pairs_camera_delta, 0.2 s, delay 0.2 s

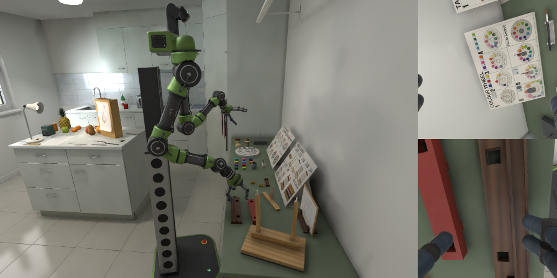R 170 340 1311, 22 93 28, -97 18 16, 71, tips 0 -45 145, 12 43 147, -12 44 147. L 240 -170 1768, 88 46 12, -42 63 65, 126, tips 0 75 145, 12 -74 147, -12 -74 147. Base. Camera 1618, -3 -95 -32

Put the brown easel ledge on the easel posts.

R: position x=-14 y=+7 z=+20 rotation rx=+2.3 ry=-2.2 rz=+1.5 grip=+1 thumb thumb_x=+0 thumb_y=+0 thumb_z=+0 index index_x=+0 index_y=+0 index_z=+0 middle middle_x=+0 middle_y=+0 middle_z=+0 | L: position x=+0 y=+0 z=+0 | base forward=+0 left=+0 turn_left=+0.0
